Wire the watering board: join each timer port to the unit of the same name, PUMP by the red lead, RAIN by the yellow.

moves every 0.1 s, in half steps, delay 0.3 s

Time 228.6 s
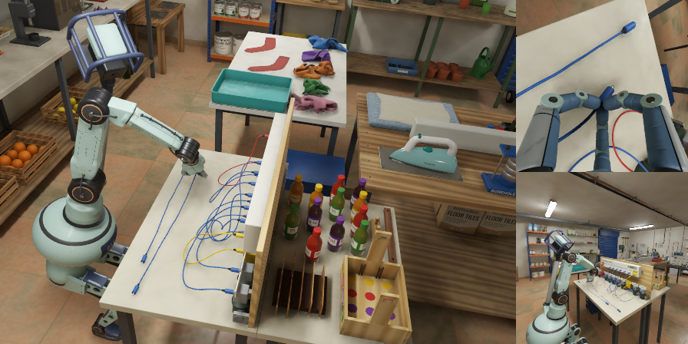C537 R456783617507583555591472530005t500489632i509506630m491506632e375690580

Rt500507495i495497497m510493492
hold
Rt500508495i494497496m511492491
Rt500509495i493497496m512491490
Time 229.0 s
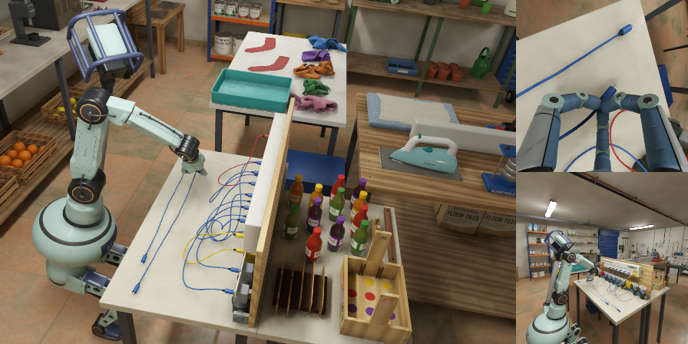C537 R456780617507583555591472530002t500490632i506503628m492506632e374690580

Rt500510494i493496495m513491489
Rt500510493i492495494
R501494498500502500500t500511492i491495493m515490487
R504476495499512498500
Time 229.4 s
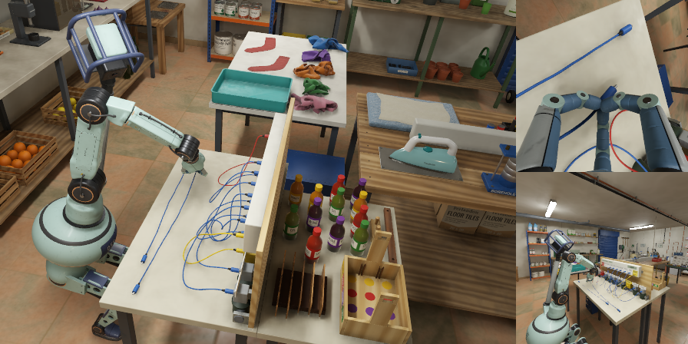C537 R456780617507583555591472530001t500490632i505503628m492506632e374690580

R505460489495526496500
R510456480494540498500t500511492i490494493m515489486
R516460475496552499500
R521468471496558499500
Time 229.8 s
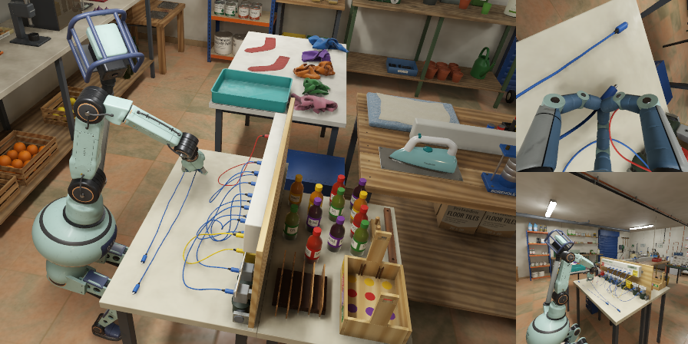C537 R456778616510583555592472527001t500491632i505503628m493506633e372690580

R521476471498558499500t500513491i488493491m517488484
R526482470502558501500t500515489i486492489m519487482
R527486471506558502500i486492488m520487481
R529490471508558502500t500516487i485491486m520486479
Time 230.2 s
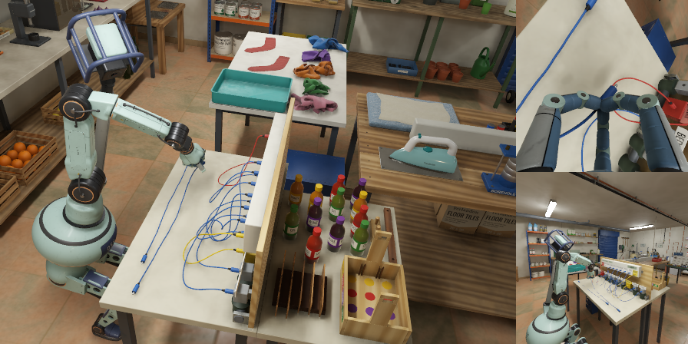C537 R461769610531585543595471488001t500491632i505503629m493506633e361688580

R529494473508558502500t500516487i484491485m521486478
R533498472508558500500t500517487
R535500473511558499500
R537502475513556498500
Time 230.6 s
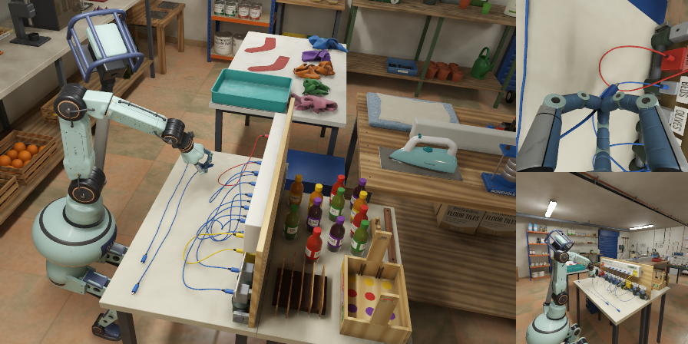C537 R468766603546584530581474448000t500491633i505503629m493506633e356688579

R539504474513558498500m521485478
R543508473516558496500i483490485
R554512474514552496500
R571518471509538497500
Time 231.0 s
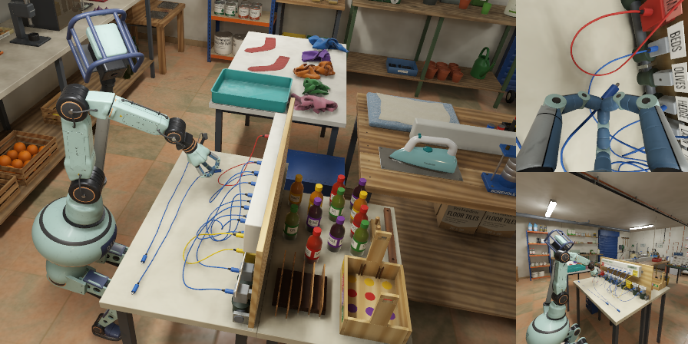C537 R476766597556581515551480417000t500492633i505503629m493507634e358688578

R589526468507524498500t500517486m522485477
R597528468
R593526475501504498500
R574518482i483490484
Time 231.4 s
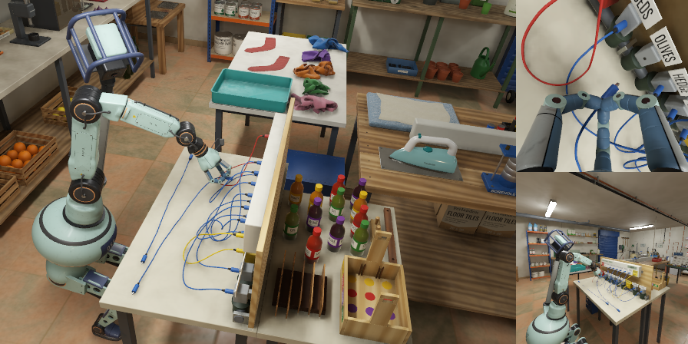C537 R490769591561579502521487403000t500492633i505503630m493507634e369689579

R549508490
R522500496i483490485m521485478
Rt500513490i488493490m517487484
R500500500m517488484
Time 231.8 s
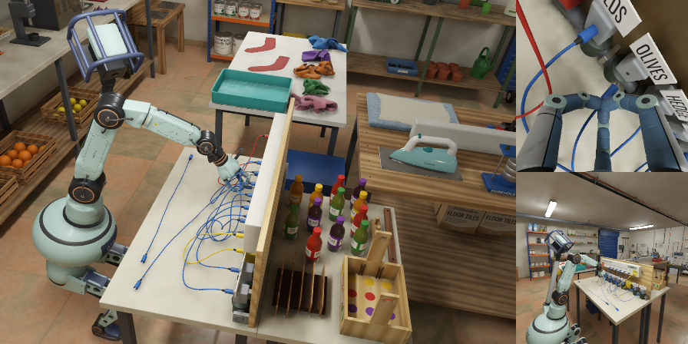C537 R508774586561579501517488402000t500492633i505503630m493507634e387694581

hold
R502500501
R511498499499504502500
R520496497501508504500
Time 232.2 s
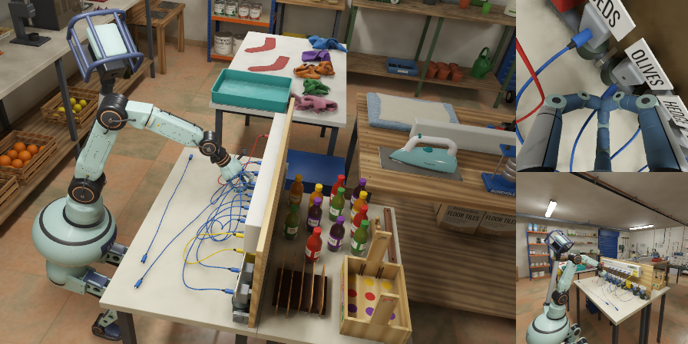C537 R509774586561579501517488402000t500491633i505503630m493506634e390695581

R520498497
R515500498
R515500498
R518500497t500514489i487492488m518487482
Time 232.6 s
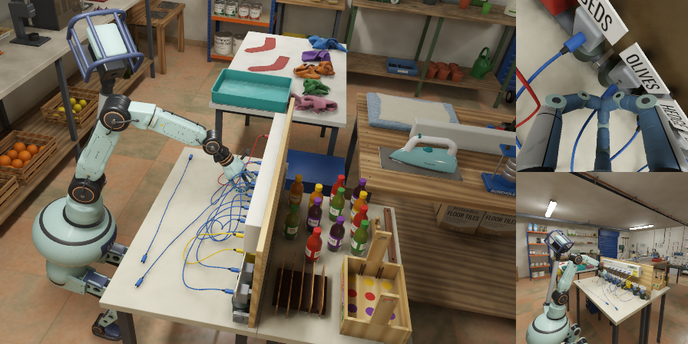C537 R512773585560580499515488402000t500491633i505503630m493506634e392696581

R520500496t500516488i485491487m520486480
R523500494t500517486i483490484m522485477
R522502496
R526502497
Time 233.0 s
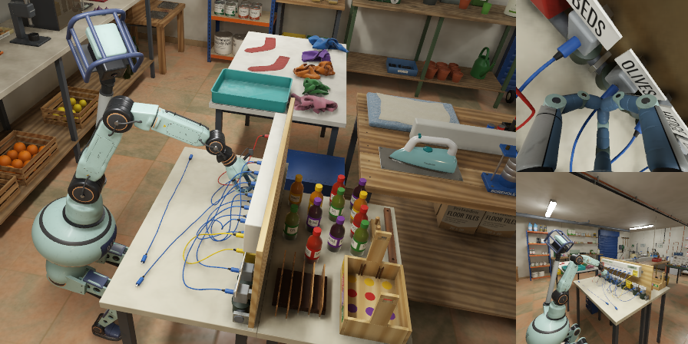C537 R514773585559580499514489402000t500491633i505503630m493506634e395698581

R524502497t500518486
R520502497
R511502499i484491485
R502502501
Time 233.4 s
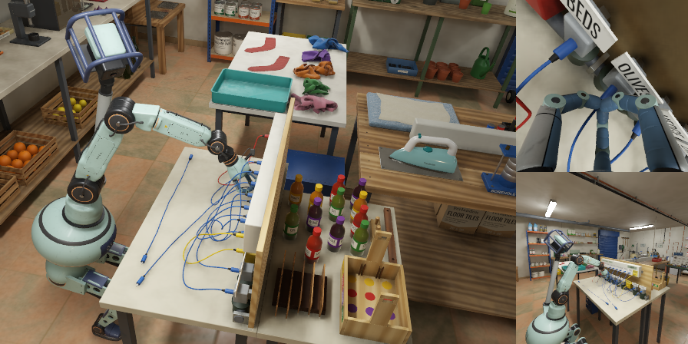C537 R516773585559581499514489402000t500490633i504502629m492505634e397699581

R502502501
hold
hold
Rt500517486i484491485m522486478
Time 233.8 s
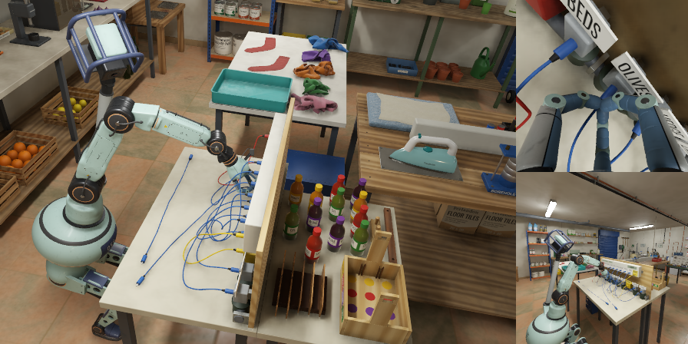C537 R515773585560580499514488402000t500491633i504502630m492506634e395698581

Rt500510491i492495492m514491486
Rt500498497i504502500m500498495
Rt500491500i511506503m492503499
Rt500491500i511507503m491504499
Ri511507504m491504500
Ri508505504m496502500
Ri502501501m499500500
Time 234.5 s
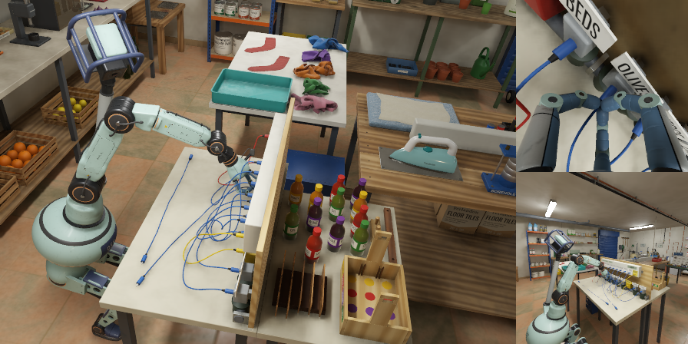C537 R516773585560580499514488402008t500486632i509505629m489506632e396698581

R498498499
R496492499
R494484498t500501500
R493474496
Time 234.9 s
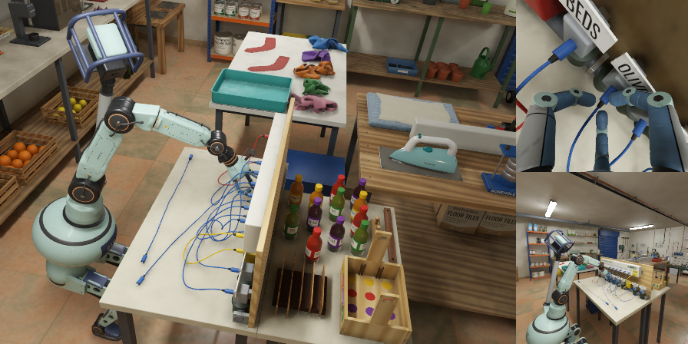C537 R516773585560580499514489402022t500481633i517510633m484509632e396698581

R488466497i499500500
R473454498
R458440500
R444422500
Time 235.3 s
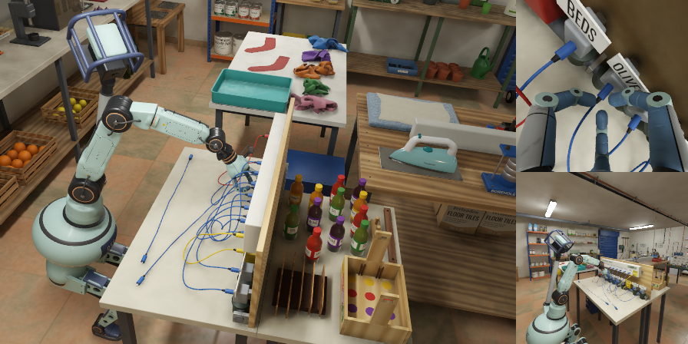C537 R514769584560580499514489402021t500482633i516509633m484509632e394697581

R432412498
R423410492499502502500
R421424477499508502500
R423466444501522504500
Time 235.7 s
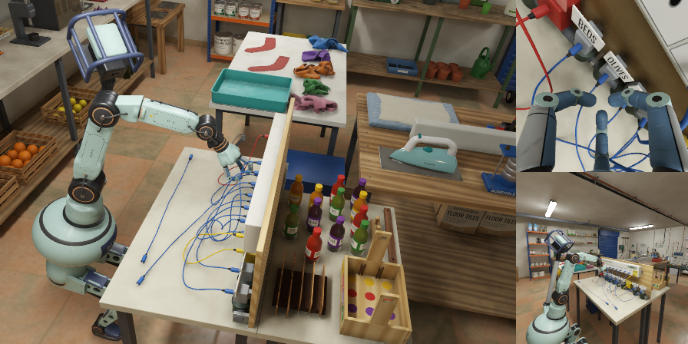C537 R506757584560580499514488402020t500482633i516509633m484509632e383693580

R424506417500534506500
R430524404500540506500
R433530401500546508500
R435534402500548508500
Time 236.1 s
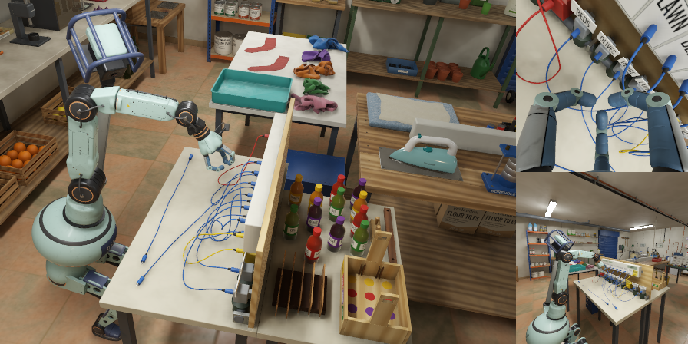C537 R487743575558581493503489401020t500482633i515509633m484509632e366689580

R438536400498550508500
R436536398498552508500
R436538398498554508500
R438536398498556508500
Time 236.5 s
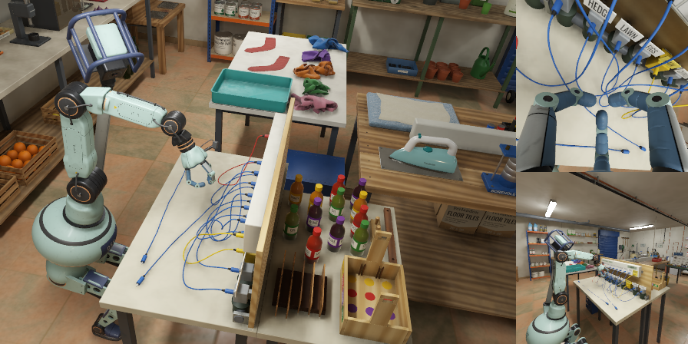C537 R472750553549583475471489405020t500482633i515509633m484509632e357688583

R440536399496556507500
R440538399494556507500
R438538398494554507500
R439538396494554507500
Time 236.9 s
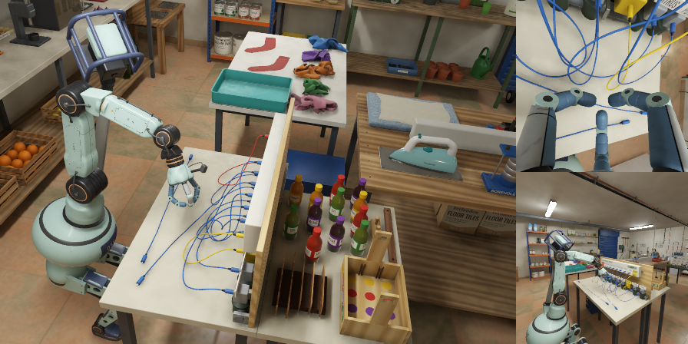C537 R459756534534585460441487421020t500482633i515509633m484509632e357688586

R439540396494554507500
R440544401493550508500
R441548403495546509500
R450554414497542510500
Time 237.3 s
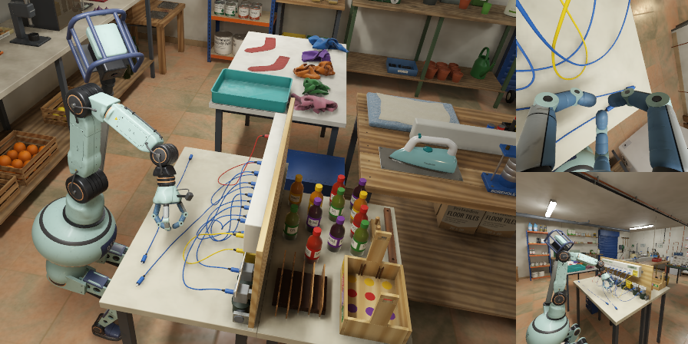C537 R445764512512585448415482451020t500482633i515509633m484509632e366689585

R462556432497532510500
R475548457498520508500
R487534480499510504500
R496518493
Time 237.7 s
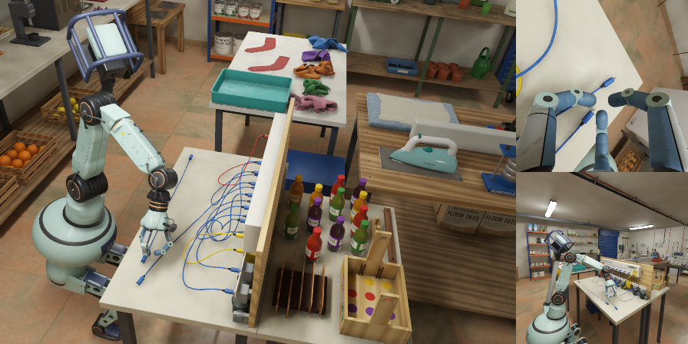C537 R431776490486584447404475486020t500482633i515509633m484509632e378691577

hold
hold
R495512488
R492526479
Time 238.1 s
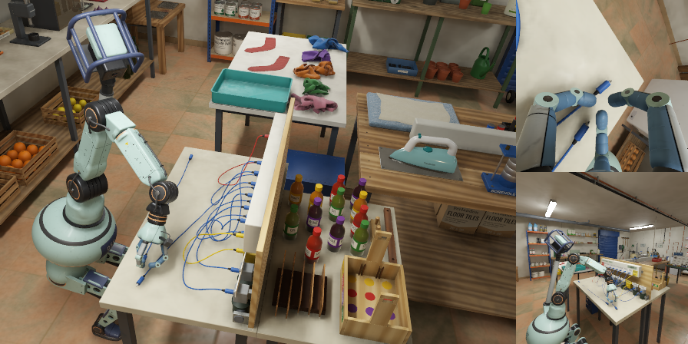C537 R429782486480583448404472492020t500482633i515509633m484509632e384694572

R492534479500502500500
R492536483
R497534491
R499528498
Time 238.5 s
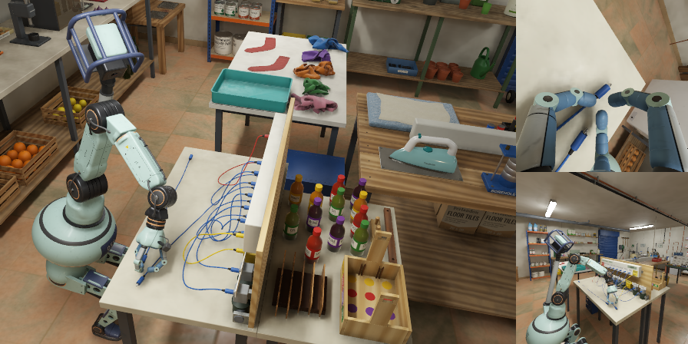C537 R428786483480583448404472492020t500482633i515509633m484509632e385695570

R500514500500500500500
hold
Rt500504501i496497500m504498501
hold
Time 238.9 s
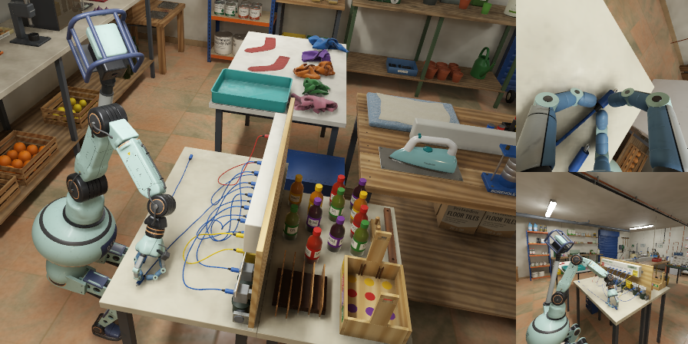C537 R427792481480583448404472493020t500483632i515509633m484509632e388696567

Rt500504500i496497500
R500504500t500505500i500500499m504497500
Rt500505500i500501500m505497500
Rt500500499i499500500m501499500
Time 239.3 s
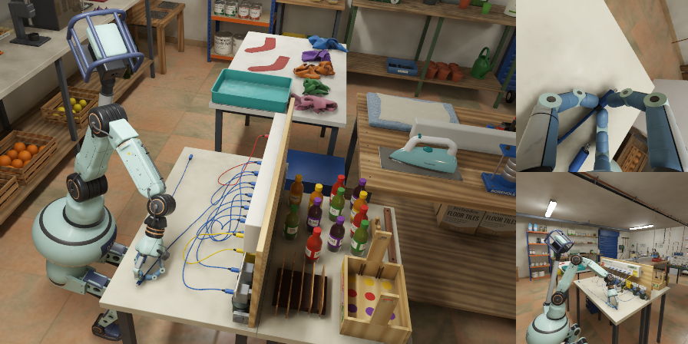C537 R427792481480583448404473493015t500486633i514508633m487508633e388696567

Rt500502497i494496497m505497496
hold
Rm504497496
Ri496498499
